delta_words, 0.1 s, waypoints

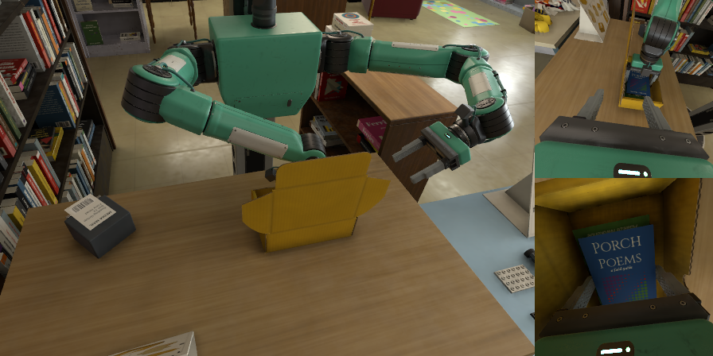R 113 702 632, 0 100 0, -25 0 97, 104. L 341 513 610, -82 53 -21, -25 1 97, 70. Base. Camera 750, 2 67 74, 100 -3 0

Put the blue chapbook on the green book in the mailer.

R left 1 up 2 ccw 1 open 6 L right 0 tipaway 0 B500500500
